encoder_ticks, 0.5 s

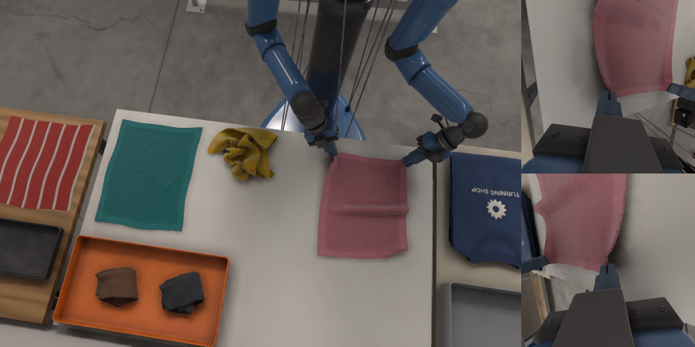R joints -31 -17 116 19 -70 24, 345 27 878, 25 51 -82, 16 -86 -49, 3. L joints 39 -14 113 36 -105 -36, 346 269 878, 25 -52 -82, -16 -86 49, 3. Torso joints 742. Base. Camera 833 -123 2039, -31 -6 -95, -14 99 -1
1691,1851,3369,2268,1255,2323,3,2490,1892,3335,2452,854,1638,3,742,0,0,2048

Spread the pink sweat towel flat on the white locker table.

1690,1847,3369,2271,1256,2322,0,2493,1891,3332,2452,852,1637,0,742,0,0,2048
